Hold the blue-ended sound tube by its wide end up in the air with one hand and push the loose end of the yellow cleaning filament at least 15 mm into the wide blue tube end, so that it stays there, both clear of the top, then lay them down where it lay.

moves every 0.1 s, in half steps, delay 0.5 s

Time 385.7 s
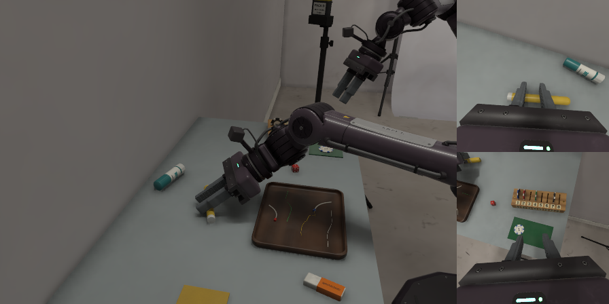C526 R572584502451587492485500599040e662525558 L484613415420558489486500599026e596569371

L508496501
hold
hold
L502498502
hold
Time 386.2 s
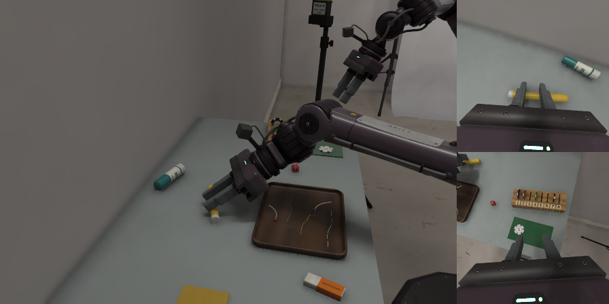C526 R572584502451587492485500599040e662525558 L487612415420558489486500599026e597569369

hold
hold
L500496500
L496496498
L492498499
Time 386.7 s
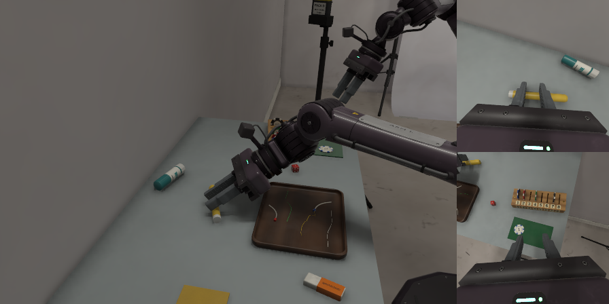C526 R572584502451587492485500599040e662525558 L487611415420559489486500599026e597569369

L490504499
L496506500
L502504500
L504500500
L504500500
L506500501
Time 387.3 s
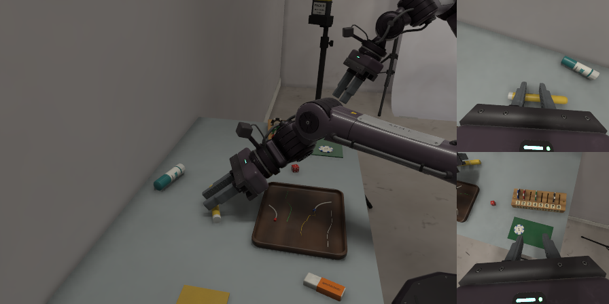C526 R572584502451587492485500599040e662525558 L486611415420559489486500599026e597569370

L508498501
L510494501
L510494503
L510494503
L510494501
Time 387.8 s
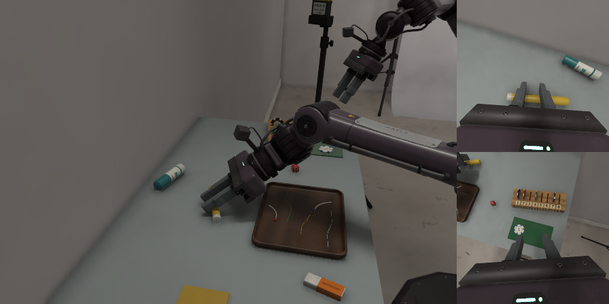C526 R572584502451587492485500599040e662525558 L486613415420559489486500599026e597569370

L510496501
L508496501
hold
hold
hold
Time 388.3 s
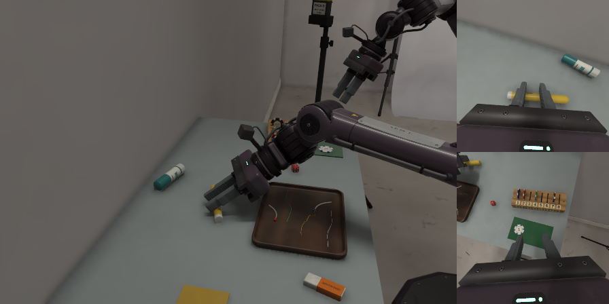C526 R572584502451587492485500599040e662525558 L488612415420558489486500599026e597569369

hold
L500490500
L496480500
L489466507500506502500
L482460514500510502500
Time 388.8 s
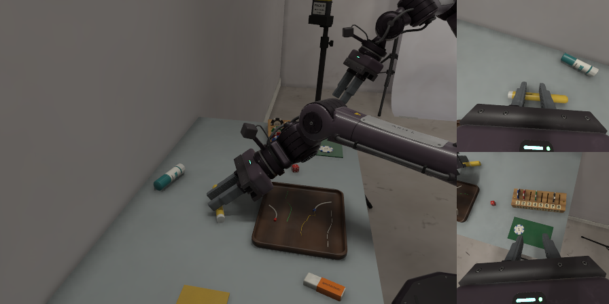C526 R572584502451587492485500599040e662525558 L489612415420559489486500599026e598569368

L487470510500508502500
hold
L502498500
hold
L500500504500502500540
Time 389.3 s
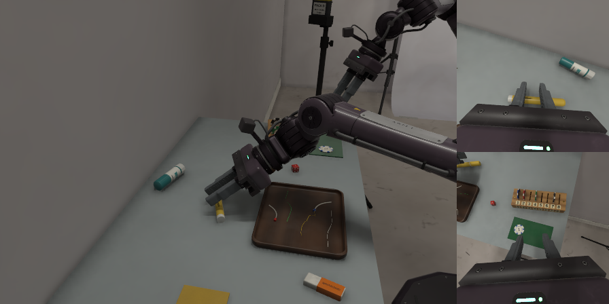C526 R572584502451587492485500599040e662525558 L486606417419558492490499600026e597567370

L487500524500512502540
L473500544500522504540
L468502552499526506540
L468502552501528508540
L468502554501528508540
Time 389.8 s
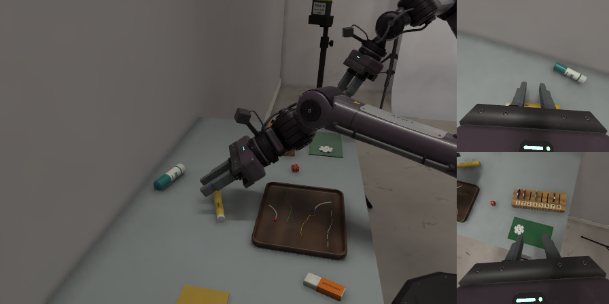C526 R572584502451587492485500599040e662525558 L485604418418558494492499600026e597567370

L468502552501526506540
L471502548501526506540
L475502541501524506527
L482502532500518504500
L489500524500512504500
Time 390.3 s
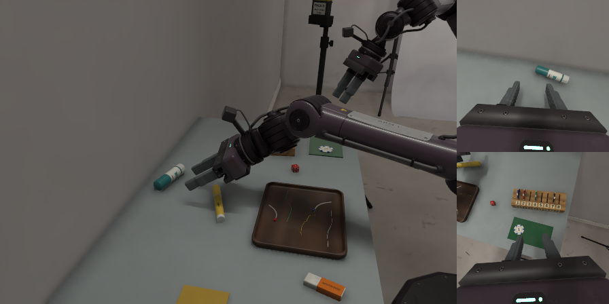C526 R572584502451587492485500599040e662525558 L476606431417553514516500599069e595569376

L495498513
hold
hold
hold
hold
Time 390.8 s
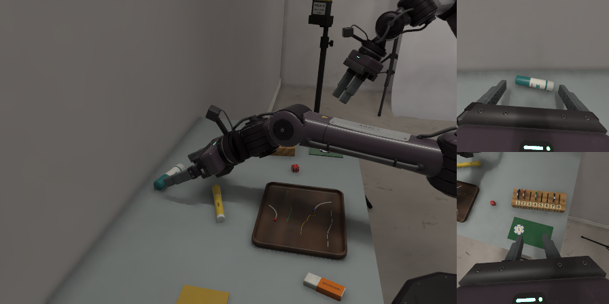C526 R572584502451587492485500599040e662525558 L469607442419550530535500594110e592571384

L492504503500504498500
L483512508500508496500
L479518513500510496500
L479518511498508496500
L483518506498506498500
L491514505
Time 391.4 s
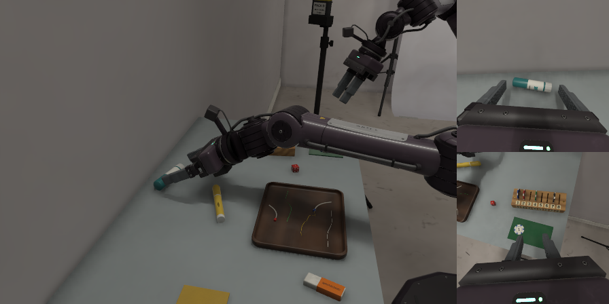C526 R572584502451587492485500599040e662525558 L468607442419550531536500593110e591571386

L498512502
L502506500
hold
L506498499
hold
